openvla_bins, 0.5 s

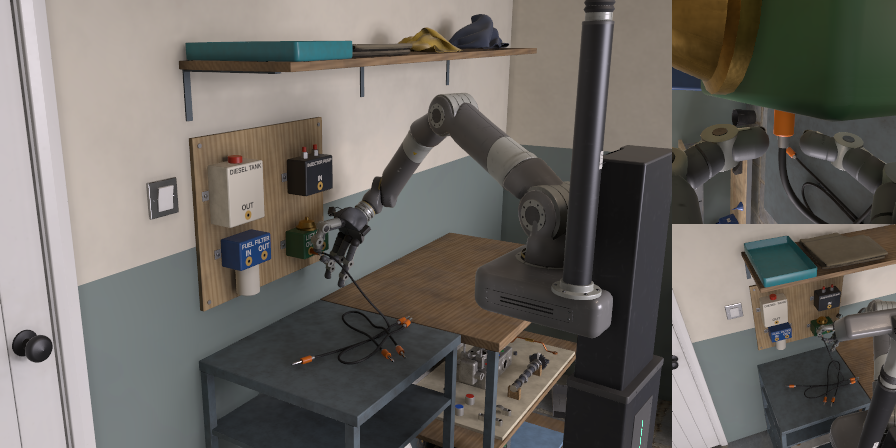R -48 88 1971, -69 66 -30, 34 66 67, 24, tips 0 -24 158, 30 118 163, 0 23 160, -30 118 163. Camera 1600, -1 -97 -26

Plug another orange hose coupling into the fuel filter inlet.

158 120 120 129 126 128 38 128 128 128 128 131 126 128 127 128 128 131 126
